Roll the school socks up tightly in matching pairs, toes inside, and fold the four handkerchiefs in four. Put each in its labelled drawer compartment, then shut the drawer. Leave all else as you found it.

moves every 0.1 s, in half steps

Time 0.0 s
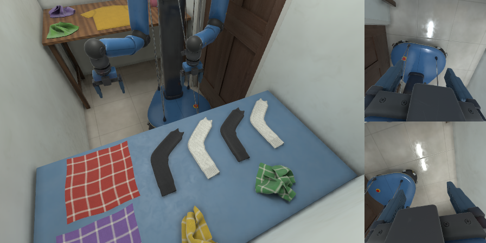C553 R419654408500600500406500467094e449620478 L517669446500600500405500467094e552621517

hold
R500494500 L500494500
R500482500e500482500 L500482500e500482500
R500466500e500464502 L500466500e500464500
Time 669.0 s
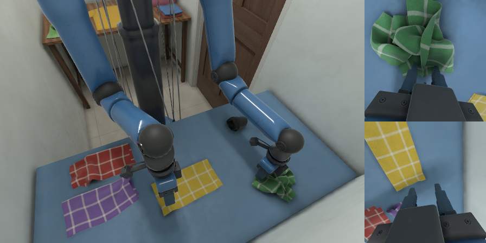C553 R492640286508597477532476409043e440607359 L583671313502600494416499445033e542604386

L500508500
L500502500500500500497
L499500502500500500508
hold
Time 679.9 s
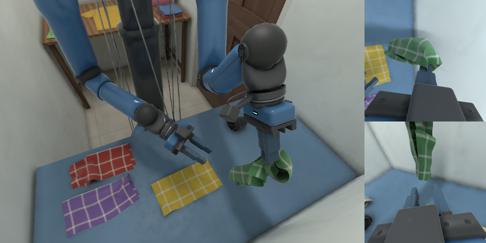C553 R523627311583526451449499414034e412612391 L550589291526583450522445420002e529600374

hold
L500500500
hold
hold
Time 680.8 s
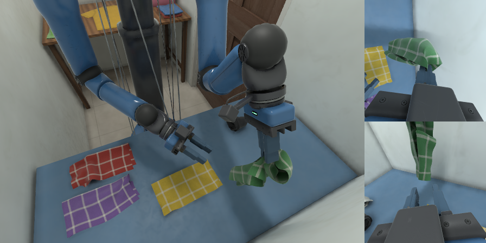C553 R523627311583525451449500414034e412612391 L550589291525583450518445418002e529600374

R497502497500494500500 L501498503505522487500
R497502497500494500500 L501498503507526486500
R497502497500494500500 L501500503507526486500
R497502497500494500500 L502500501508528484500
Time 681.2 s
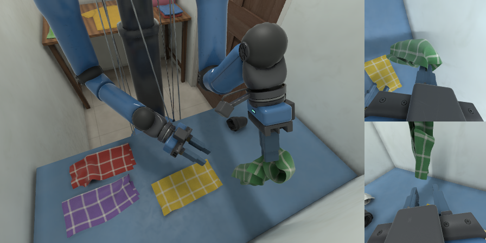C553 R523627310586525455453500412034e413612391 L551589292525582449496448414002e529601374

R499500496501494498500 L502500501508530484500
R499500496501492498500 L501498503506528483500
R499502496498492499500 L501498503506528483500
R499502496498494499500 L499500502508528484500
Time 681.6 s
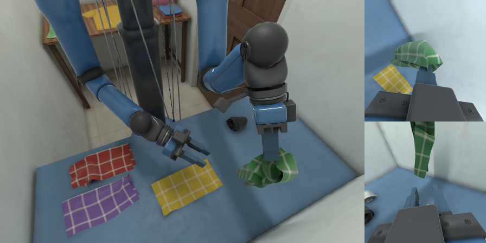C553 R522628309588524460459500409034e414612390 L551589292524582448468456416002e529601375

R499502496501494498500 L501500503508528484500
R499500496501494498500 L501500503508530484500
R499500496500494500500 L499500502508528484500
R499502496500494500500 L499500502508528484500
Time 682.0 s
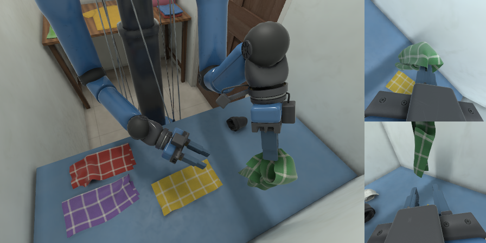C553 R522628308590523464463501407034e416612389 L551589292523582448445467424002e530601375

R499502496500492500500 L500500500508530484500
R500502494499492497500 L500500500506528483500
R500500494499494497500 L500498500506528483500
R500500494500494500500 L499498502508528484500
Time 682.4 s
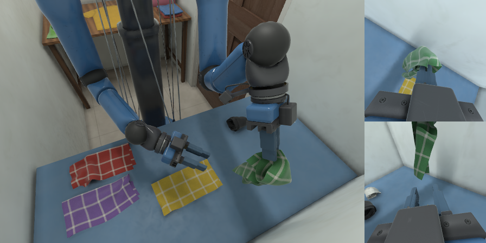C553 R522628307592522469468500405034e418612388 L551589292522582447425479437002e530601376

R502500494500494500500 L499498502508528484500
R502502494501494498500 L499500502508528484500
R501502492501494498500 L500500500508528484500
R501502492500492500500 L500500500506530483500
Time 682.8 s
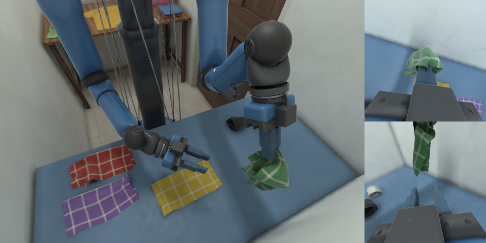C553 R523629305594521474473501404034e420613385 L551589293521582447412493454002e530601375

R502500494498492499500 L499500502505530485500
R503500492498494499500 L499498502507528486500
R503502492500494500500 L500498500508526484500
R503502492501494498500 L500500500508526484500
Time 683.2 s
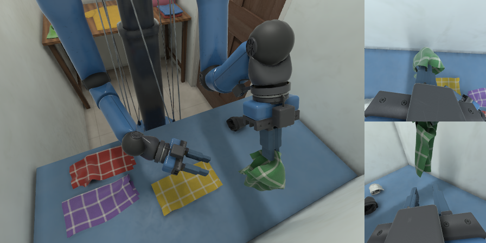C553 R523629304596521479478501402034e422613382 L551589293519583447404506474002e531601375

R503500492501494498500 L499500502505524487500
R502500494500496500500 L499498502503518491500
R501500496 L500498500503512492500
hold
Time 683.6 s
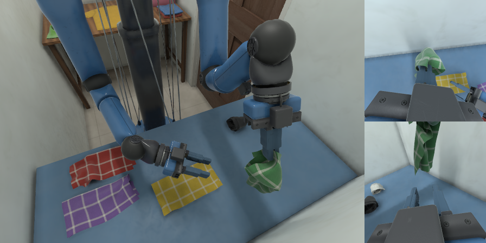C553 R524629303596520481481501402034e423613380 L551589293519583447402513486002e531601375

R500500500 L499500502501502498500
hold
hold
hold
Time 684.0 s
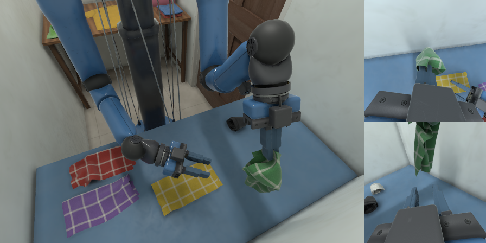C553 R524629302596520481481501402034e423613380 L551589293519583447402514487002e531601376

hold
hold
hold
hold
